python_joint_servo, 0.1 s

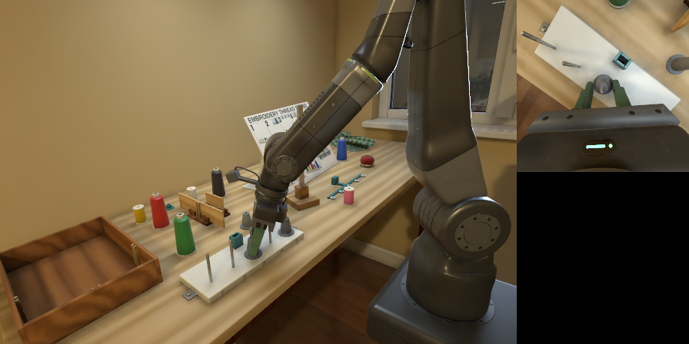R joints -41 21 116 0 24 0, 400 211 43, 25 22 -94, 66 -75 0, 36. Torso joints 330. Base. Camera -32 606 419, 67 -66 -33, -72 -69 -7
arm.servo_j([-0.717, 0.366, 2.016, 0.005, 0.415, -0.008])
arm.gripper.move(0.036)
torso.move(0.330)
base.move(0.000, 0.000, 0.000)

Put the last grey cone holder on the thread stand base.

arm.servo_j([-0.717, 0.299, 1.985, 0.004, 0.512, -0.007])
